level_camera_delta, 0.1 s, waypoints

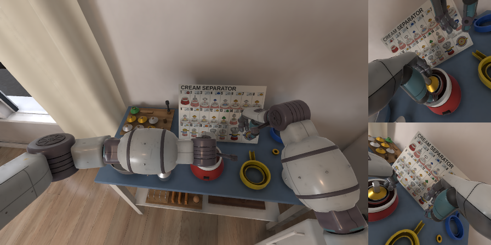R 237 624 460, 0 100 0, -24 1 97, 26, tips 21 35 153, 34 82 154, 9 81 154. L 66 699 406, 1 100 2, -9 2 -100, 64, tips 21 -15 153, 34 -100 155, 9 -100 154. Base. Camera 810, -4 76 65, 100 6 0

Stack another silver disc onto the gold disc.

R500500500500499500501t500500499i500501500m500501500 L499489501500500501497t500497500i500501500m500500500 B500500500
